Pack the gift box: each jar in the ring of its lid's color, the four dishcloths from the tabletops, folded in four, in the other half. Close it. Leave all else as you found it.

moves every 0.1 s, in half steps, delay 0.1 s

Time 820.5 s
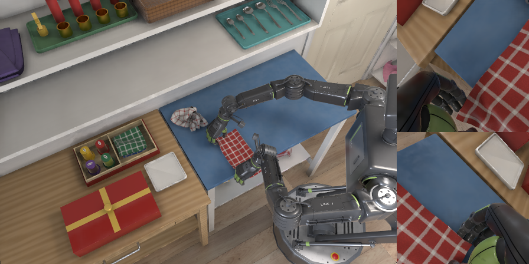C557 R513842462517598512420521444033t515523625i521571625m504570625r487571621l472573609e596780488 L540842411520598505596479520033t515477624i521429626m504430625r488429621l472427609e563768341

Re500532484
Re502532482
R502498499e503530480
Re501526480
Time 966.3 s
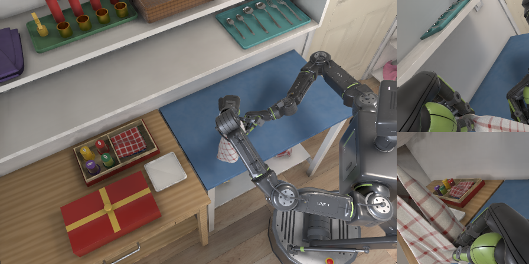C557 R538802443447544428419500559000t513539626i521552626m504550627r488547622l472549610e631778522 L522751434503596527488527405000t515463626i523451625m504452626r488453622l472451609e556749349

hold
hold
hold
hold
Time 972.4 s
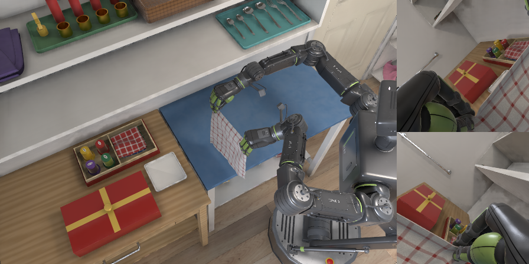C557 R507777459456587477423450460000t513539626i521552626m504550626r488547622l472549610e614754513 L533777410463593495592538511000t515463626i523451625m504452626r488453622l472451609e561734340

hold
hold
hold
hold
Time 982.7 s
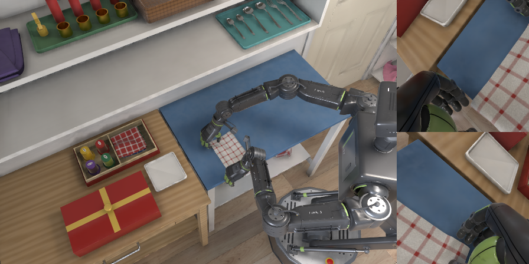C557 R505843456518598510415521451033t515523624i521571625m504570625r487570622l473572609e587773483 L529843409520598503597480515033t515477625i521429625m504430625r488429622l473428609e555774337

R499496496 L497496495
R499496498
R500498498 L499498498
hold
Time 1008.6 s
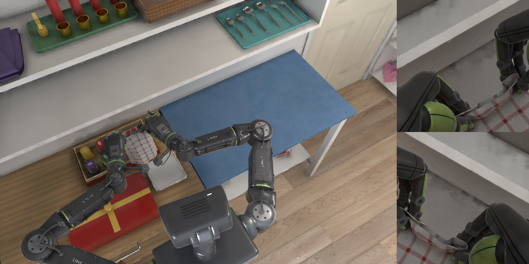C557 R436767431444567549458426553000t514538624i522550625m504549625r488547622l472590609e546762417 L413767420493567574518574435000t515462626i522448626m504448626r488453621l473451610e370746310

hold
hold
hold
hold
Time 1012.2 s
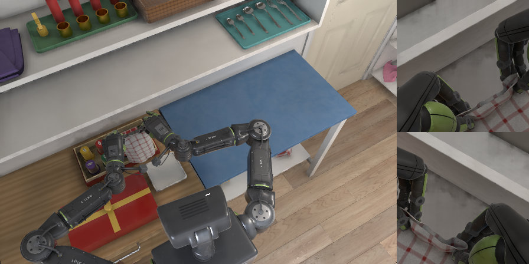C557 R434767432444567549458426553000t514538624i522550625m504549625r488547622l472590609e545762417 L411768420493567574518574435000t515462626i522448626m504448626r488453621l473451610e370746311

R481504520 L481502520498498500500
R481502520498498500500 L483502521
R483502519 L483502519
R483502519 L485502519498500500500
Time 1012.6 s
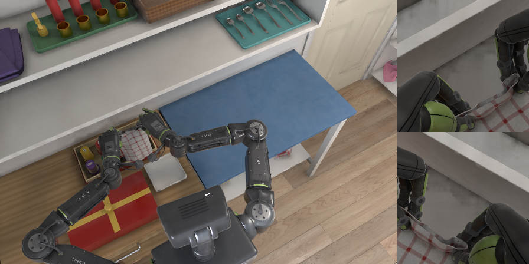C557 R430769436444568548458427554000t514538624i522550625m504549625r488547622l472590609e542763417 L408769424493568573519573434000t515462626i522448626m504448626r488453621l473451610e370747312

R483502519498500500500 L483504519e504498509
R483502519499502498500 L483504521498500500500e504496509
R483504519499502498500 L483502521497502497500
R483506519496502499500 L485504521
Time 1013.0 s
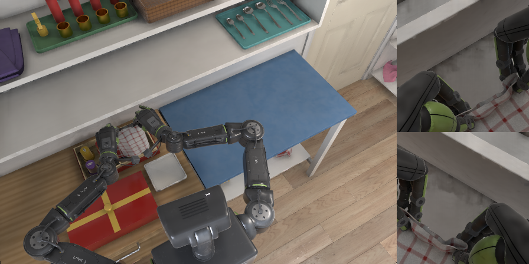C557 R426770441445569547457428555000t514538624i522550625m504549625r488547622l472590609e538763417 L403770429493569572519572433000t515462626i522448626m504448626r488453621l473451610e371747314

R487508520496502499500e486494499 L485508519498502500500
R488510518496502499500e486496499 L488512518496502499500
R491512514496500499500 L488514516495500497500
R491514510496500499500 L491512512
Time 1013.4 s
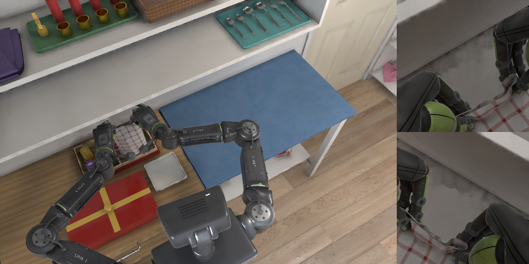C557 R422772445446571546457430557000t514538624i522550625m504549625r488547622l472590609e535763417 L400772434496571571519570431000t515462626i522448626m504448626r488453621l473451610e371748316

R494514509497500497500 L496514509496500499500
R497508503 L499508504498500500500
R502500500500500500500
hold
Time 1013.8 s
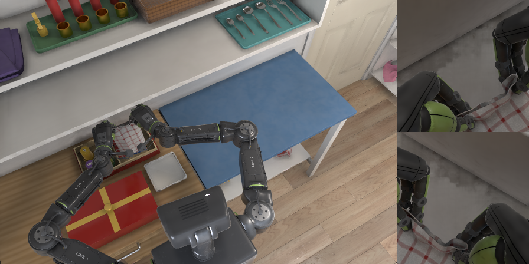C557 R420775448447573544456432559000t514538624i522550625m504549625r488547622l472590609e533764417 L398775436497573569520568429000t515462626i522448626m504448626r488453621l473451610e372749317

hold
hold
hold
hold
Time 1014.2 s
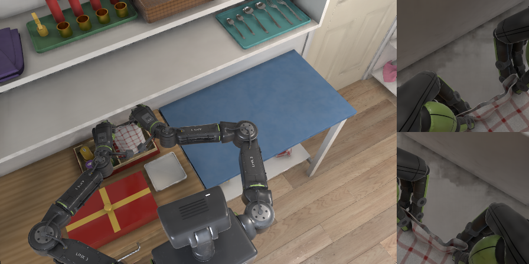C557 R420775447447573544456432559000t514538624i522550625m504549625r488547622l472590609e534764417 L398775436496572569520568430000t515462626i522448626m504448626r488453621l473451610e372749317

hold
hold
hold
hold
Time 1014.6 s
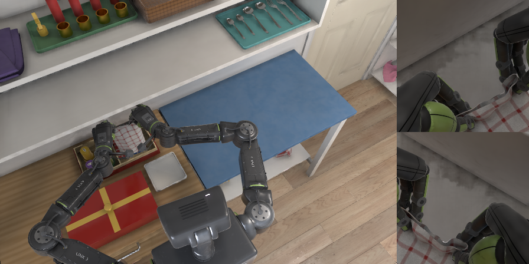C557 R420775448447573544456432559000t514538624i522550625m504549625r488547622l472590609e534764417 L398775436496572569520568430000t515462626i522448626m504448626r488453621l473451610e372749317

hold
hold
hold
hold
R501504506498500500500 L501502506498500500500
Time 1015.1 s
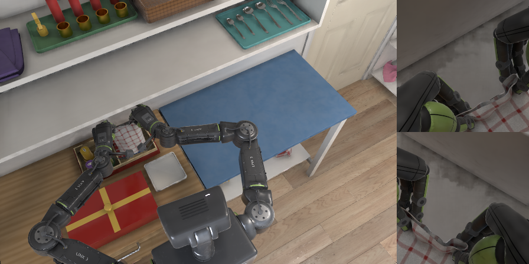C557 R420775447447573544456432559000t514538624i522550625m504549625r488547622l472590609e534764417 L398775436496572569520568430000t515462626i522448626m504448626r488453621l473451610e372749317

R499510514 L499510514
R498518516498500500500 L500518516498500500500
R499520512 L499520512
R500520508 L500520508498500500500
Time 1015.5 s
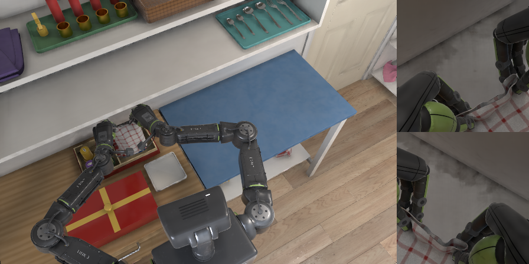C557 R420778450448574543455433560000t514538624i522550625m504549625r488547622l472590609e533765417 L398778439497573568521567429000t515462626i522448626m504448626r488453621l473451610e373750320

R500520508500500500500 L498520508
R495516513498500500500 L495516511
R492512519 L492512517
R491510521498500500500 L491508521499500498500
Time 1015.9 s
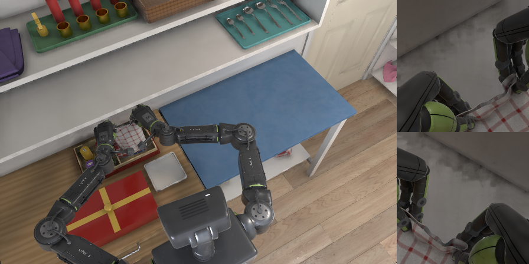C557 R419783453448574542455434560000t514538624i522550625m504549625r488547622l472590609e532768417 L396783442497574567521566428000t515462626i522448626m504448626r488453621l473451610e373753322

R491510521 L491510521
R490508518498500500500 L491508521498500500500
R490508518497500497500e484494498 L490508518496498499500
R490508518e484494498 L492508519
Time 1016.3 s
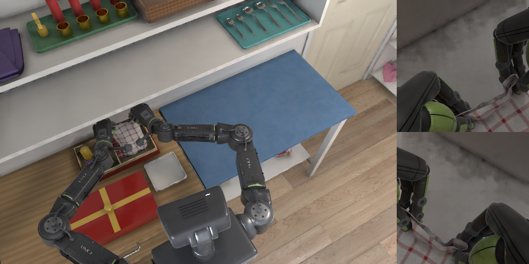C557 R416786458449575541455435561000t514538624i522550625m504549625r488547622l472590609e530769417 L394785447498575566522565427000t515462626i522448626m504448626r488453621l473451610e375755325

R491508521498498500500e484498498 L490510518498500500500
R491512521496498499500 L492514519496500499500
R491508521496500499500 L492508519
R492512517 L492510519497498497500
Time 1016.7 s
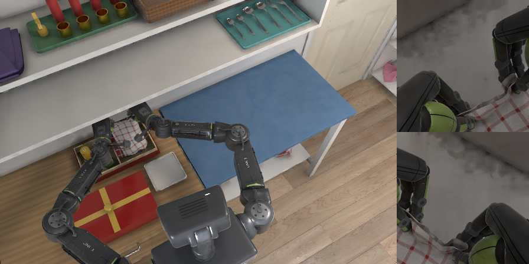C557 R414788463449577539453438562000t514538624i522550625m504549625r488547622l472590609e527768416 L392788451498577564522563425000t515462626i522448626m504448626r488453621l473451610e377754329

R492510517499500498500 L492510517497498497500
R490512518497498497500 L490510516
R490512518 L492514517496500499500e519498523
R492514519496500499500 L490514518e521494523
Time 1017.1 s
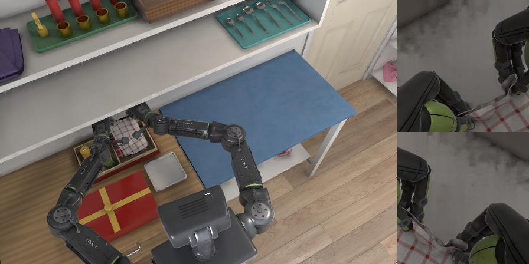C557 R411791467450579536452440564000t514538624i522550625m504549625r488547622l472590609e523769416 L389791455499578562524561424000t515462626i522448626m504448626r488453621l473451610e379755333

R492512517496500499500 L492510517496498499500e519500523
R492510517496500499500 L492512515e517504523
R492516515 L494518515497500497500e519506523
R492516515499500498500 L492516515497500497500
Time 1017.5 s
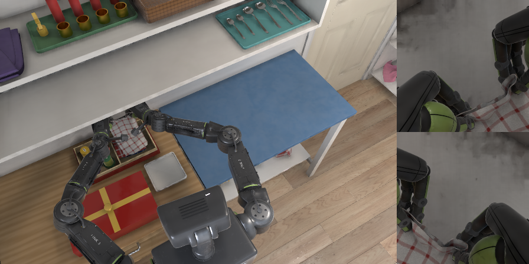C557 R409795471451580534451442565000t514538624i522550625m504549625r488547622l472590609e519769415 L387795459499580560525558423000t515462626i522448626m504448626r488453621l473451610e383755337

R492518515497500497500 L493516513496498499500
R492516515496500499500 L493518513496498499500
R493518513496498499500 L495518513
R495520513 L495518513496500499500
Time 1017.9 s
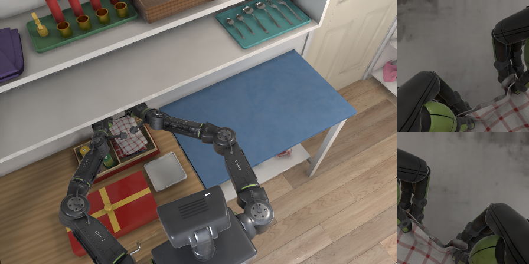C557 R407799474452582532450444567000t514538624i522550625m504549625r488547622l472590609e514770414 L385799462500582558527556421000t515462626i522448626m504448626r488453621l473451610e386756341

R495520511499500498500 L495520511
R496520509497500497500 L496518509498498500500
R494520507 L494522507
R496520507 L497518505499498498500
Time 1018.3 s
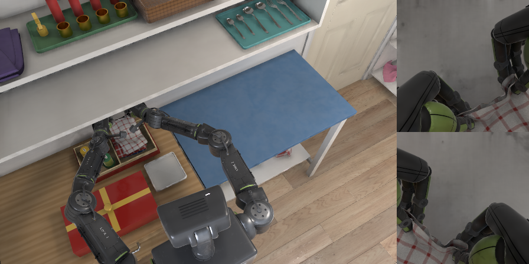C557 R406804477453583530449447567000t514538624i522550625m504549625r488547622l472590609e510771412 L384804465501583556527554420000t515462626i522448626m504448626r488453621l473451610e390757345

R497516505500500500500 L497516503
R501506502 L500508502
R502500499
L503498495
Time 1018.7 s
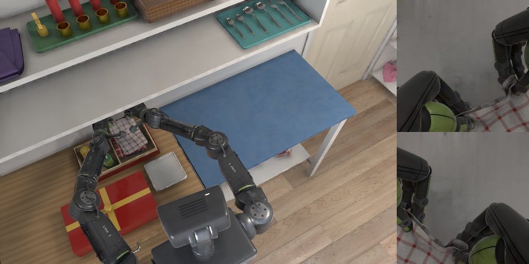C557 R405807479453583529448447567000t514538624i522550625m504549625r488547622l472590609e507773411 L383807467501583555529553420000t515462626i522448626m504448626r488453621l473451610e393759347

hold
hold
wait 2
R503498495
R504496493 L503498495
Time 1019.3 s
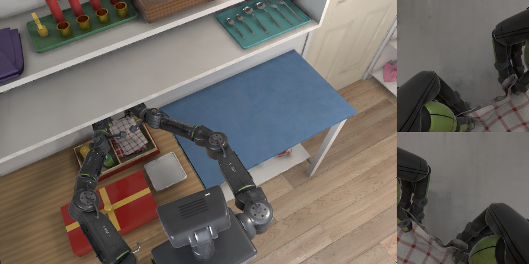C557 R405807479453583530448447567000t514538624i522550625m504549625r488547622l472590609e507773411 L383807467501583555529553420000t515462626i522448626m504448626r488453621l473451610e392760347

Re498492500
hold
hold
L503496497
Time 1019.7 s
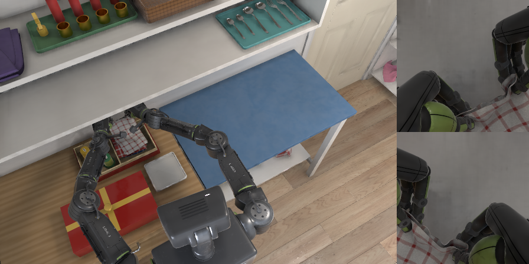C557 R405807478453583530448447567000t514538624i522550625m504549625r488547622l472590609e507772411 L383807466501583555529553420000t515462626i522448626m504448626r488453621l473451610e392760347

hold
hold
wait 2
R503508495500498500500 L504510493
R506518493 L506520491500498500500
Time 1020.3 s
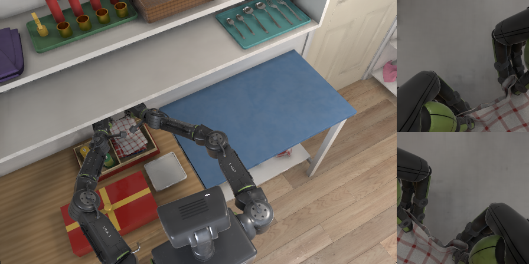C557 R405807478453583529448447567000t514538624i522550625m504549625r488547622l472590609e507772411 L383807466501583556528553420000t515462626i522448626m504448626r488453621l473451610e392760347

R508524492500498500500 L507524489
R507522489500496500500 L509522490500498500500
R507522487 L507520487
R509520486 L510520484500498500500
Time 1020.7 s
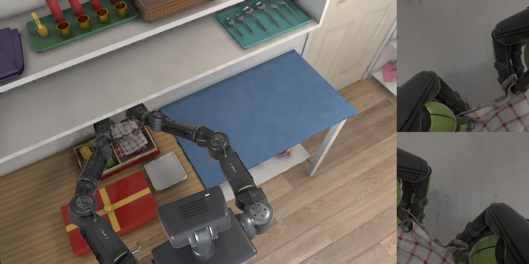C557 R406812477452583528447447566000t514538624i522550625m504549625r488547622l472590609e508775411 L384812465500583555530553420000t515462626i522448626m504448626r488453621l473451610e390765345

R511520486 L510520484
R510518484500498500500 L510520484
R510520484 L510518484500498500500
R512518484 L510516482
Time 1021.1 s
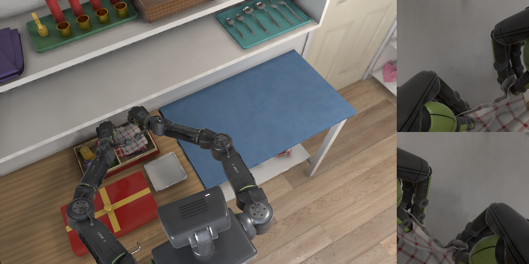C557 R407817474452583528446447566000t514538624i522550625m504549625r488547622l472590609e512779412 L386817462500583555531553421000t515462626i522448626m504448626r488453621l473451610e387770343

R511516480500498502500 L513516480
R513512480 L513514480
R513514480500498500500 L513512478500498500500e492510490
R513512480 L515512479e494508490
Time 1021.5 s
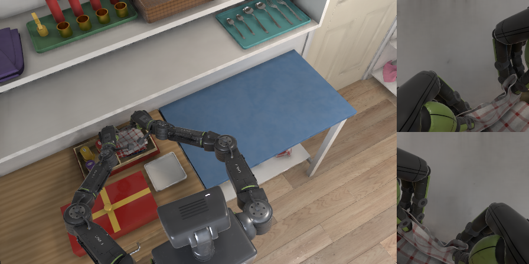C557 R410821471452583527446447565000t514538624i522550625m504549625r488547622l472590609e516783413 L388821458499583555531553421000t515462626i522448626m504448626r488453621l473451610e384773340

R513510480 L513510478e492510490
R513512478500498500500 L513514478e492514490
R515514479 L513512478500498500500e492514490
R513506480 L513504478e494510490
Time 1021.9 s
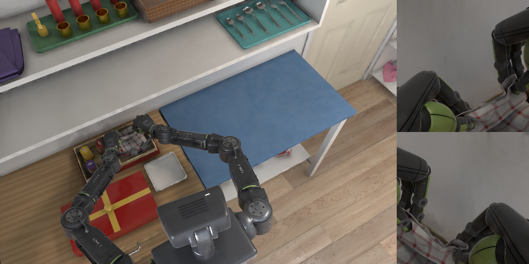C557 R412824467452583527445447565000t514538624i522550625m504549625r488547622l472590609e520786413 L391824454499583555532553421000t515462626i522448626m504448626r488453621l473451610e382776337

R515508479500498500500 L516508477500498500500e494508490
R513504478 L513506478
R513510480500498500500 L513510478
R512500484 L512500482500498500500
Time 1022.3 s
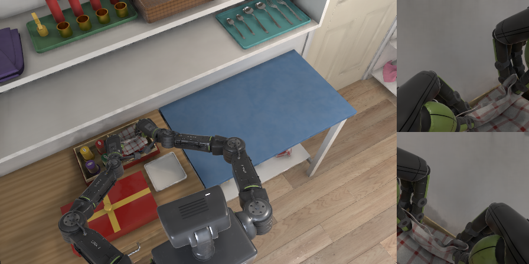C557 R415826463451583526444447564000t514538624i522550625m504549625r488547622l472590609e525789413 L393826450498583555533553422000t515462626i522448626m504448626r488453621l473451610e380777334

R509502490
L503500495
L500498498
hold
hold
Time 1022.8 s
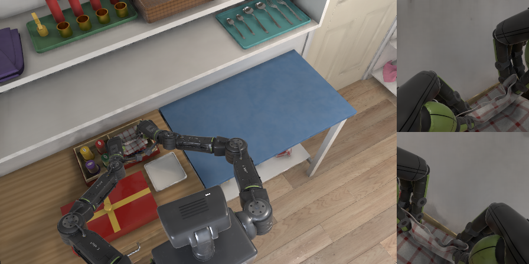C557 R416827461451583526444447564000t514538624i522550625m504549625r488547622l472590609e527790413 L395826448497583555534553422000t515462626i522448626m504448626r488453621l473451610e379778333

hold
hold
R500498500 L500498500
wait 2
L502498499
hold
Rt502512496i499493497m501499499r500502500l500499500 Lt501481494i498508497m500504498r500498501l499498500
R503496497t501502498i499504500m500508500r499507501l500495501 L503498497t500494497i499498499m500495499r499489501l498489501
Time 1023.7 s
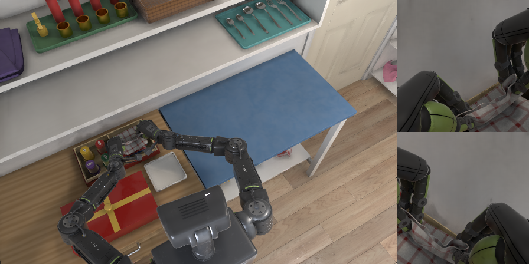C557 R416827462451583526444447564000t514538624i522550625m504549625r488547622l472590609e526790413 L395826448497583555534553422000t515462626i522448626m504448626r488453621l473451610e379778333

R503496495t501490500i500516500m500519501r499518500l502486501 Lt500509498i499486501m500485500r499483501l498483501
Rt501485501i500519500m500516501r499521500l500485500 L503496497t500514498i500485500m500487499r500482500l500482500
R505498497t501484501i499518500m500514500r500514500l501489499 L503496495t500517499i500481499m500486500r501489499
R505498497t500492501i499509500r500505499l500495499 Lt500510500i500489499m500493500r501491499l501493499
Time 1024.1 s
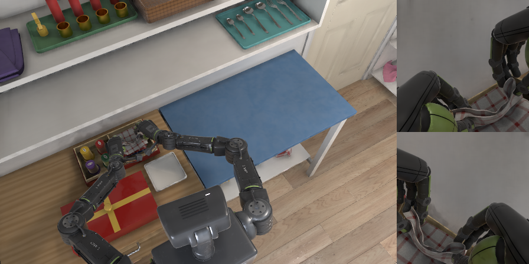C557 R416826461451583526444447564010t515535623i521558625m504560625r487557622l473581610e527790413 L395827448497583555534553422008t515464625i521443627m504439626r487441622l471439611e379778333

Rt500497500m500504500r501504499 L503498497i500495499l501495499
R503496495 L505496497
Lt500499500
R505498497 L503496497
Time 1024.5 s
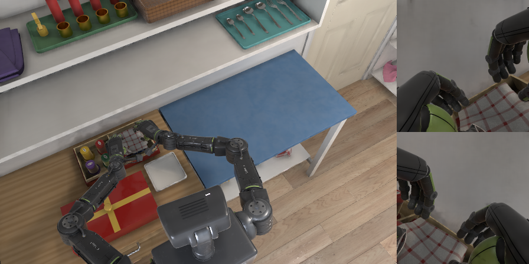C557 R416826461451583526444447564033t515523625i521571625m504570625r487569621l473573609e528790414 L395826447497583555534553422033t515477624i521429625m504430626r488430621l472428609e379778333

R503498497 L503498497
hold
hold
hold
R511494488497498497500 L508494485499500498500
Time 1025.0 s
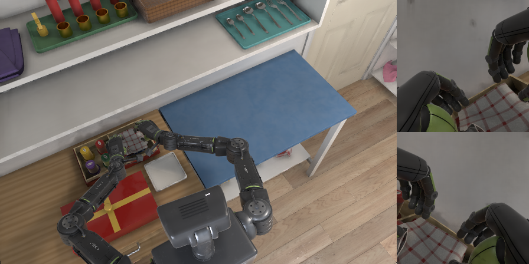C557 R417826460451583526444447564033t515523624i521571625m504570625r488571621l473573609e528790414 L396826447497583555534553422032t515477624i521429625m504430626r488429621l472427609e379778333

R520490476495498497500 L515490473495500497500
R524484469493500496500 L518484465493500496500
R524480467491502494500 L518478465491502496500e488466489
R521472470489502493500e516464510 L515472469489502493500
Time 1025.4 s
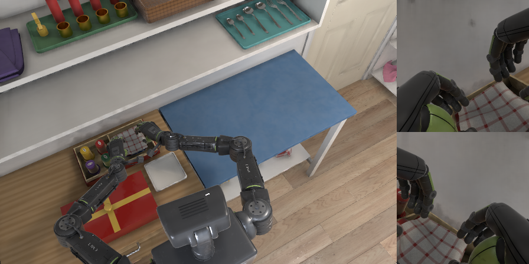C557 R420825456453585523443450565033t515523624i521571625m504570625r488571621l473573609e532788415 L398825443499585552535549420032t515477624i521429625m504430626r488429621l472427609e377776330

R519468472489502493500e512458509 L517468473489502493500
R516460475491502494500 L516462477491502494500
R517466473491502494500 L514464476491502496500
R516460477491502494500 L513458480491502496500
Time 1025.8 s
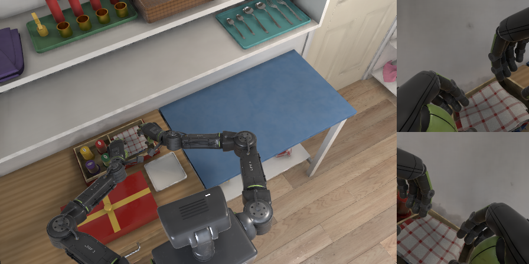C557 R424819450457589517442458570033t515523624i521571625m504570625r488571621l473573609e535781416 L402819437504589546536542417032t515477624i521429625m504429626r488429621l472427609e375767328

R513460480493502494500 L512458482491504496500
R511458480493500496500 L510458482493504496500
R513458480493502496500 L510460482493502496500
R512458482493502494500 L510460484493502496500
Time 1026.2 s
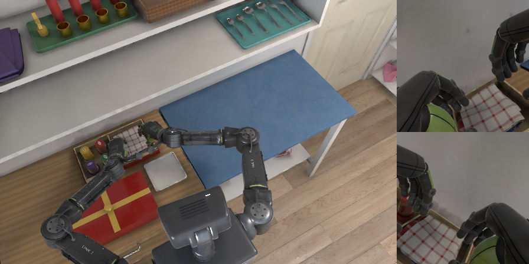C557 R427811446460591513441464573033t515523624i521571625m504570625r488571621l473573609e537775417 L404810433508591541535536414032t515477624i521429625m504429626r488429621l472427609e374760326

R512460482493502494500e502466500 L512460484493502496500e503462495
R509468486495502497500e502472500 L509466486495502497500
R509476490496502499500 L506474491497502497500
R504486493498500500500 L503488495
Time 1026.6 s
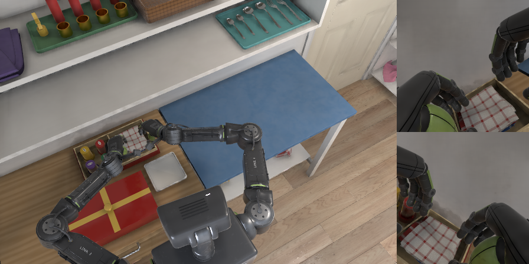C557 R429803442463593509442470575033t515523624i521571625m504570625r488571621l473573609e538768417 L407803430511593536535531412032t515477624i521429625m504429626r488429621l472427609e374752324

hold
hold
hold
R513500499502498499500t500489500i500511500m500512500r500512500l500512500 L498498483498500501500t500512500i500488500m500488500r500488500l500488500
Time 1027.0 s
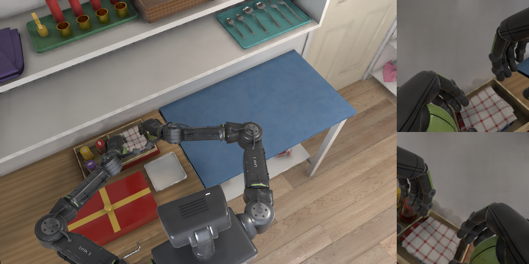C557 R430801442464593508442470576033t515523624i521571625m504570625r488571621l473573609e539767417 L407801429512593535535529411032t515477624i521429625m504429626r488429621l472427609e374751323

R527504500504494499500t500477500i500523500m500522500r500524500l500521498 L492498465495500503500t500519500i500481500m500482500r500485501l500481499
R543510502506490499500t500471500i500529500m500532500r500527502l499528494 L488500444495502505500m500483500r500485501
R554512504508488500500t500475499i500522499m500525500r500522500l500520493 L486502427492502506500r500490500l500492499
R562514506508486500500t500485498m500515499 L482502418490502506500
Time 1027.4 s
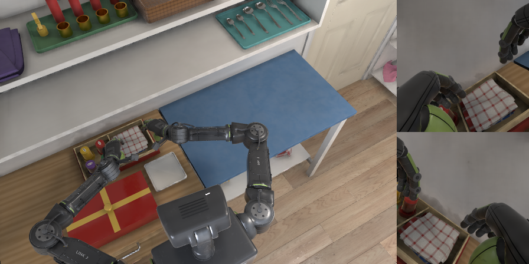C557 R436803442464593510438468571084t515498625i521597626m504596626r487596623l472598606e544768417 L405802420510594532534527410066t515494625i521412625m504412626r488414622l472409608e372750318

R565514505509484498500t500493498i500506498m500506499r500508499l500504498 L483502416490502506500e481488438
R565516505511484498500i500504499 L481504415488502506500
R563514504511484498500 L483502416488502507500
R565516505511484498500e562496480 L481504413488502507500
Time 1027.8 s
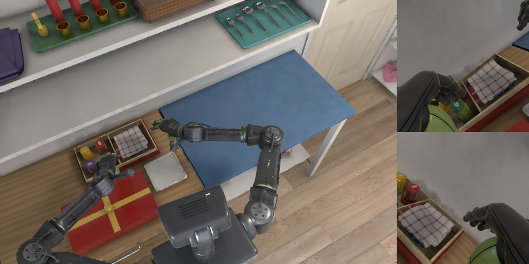C557 R450807444463592513430464561096t515488623i521606624m504606625r487606622l472604602e559770415 L401803402506597525532522408070t515496624i521411625m504411626r488410622l472409608e367748304

R563516504511484498500 L481502413490504506500
R562514506508486500500 L481502415490504506500
R561516504508486500500 L482504418488502506500
R558514505509486498500 L483502424488502506500
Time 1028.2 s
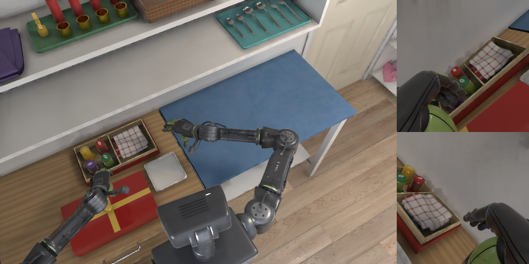C557 R463810445462591515423460550096t515488623i521606624m504606625r487607622l472604602e572769410 L397804384502598518529517406070t515496624i521411625m504411626r488410622l472409608e364750288

R552512506509486498500 L485502431490502506500
R544508504506490499500 L487502442492502506500
R536508502504492499500 L489502452493500504500
R526506502504494499500 L492500465
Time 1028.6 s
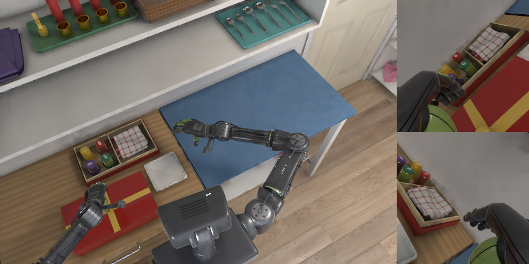C557 R474813447462591517419458541096t515488623i521606624m504606625r487607622l472604602e582768405 L394805370498599512527512404070t515496624i521411625m504411626r488410622l472409608e365754274

R518504502504496499500 L496500474498500501500
R509500498
R504498499 L499498496
hold
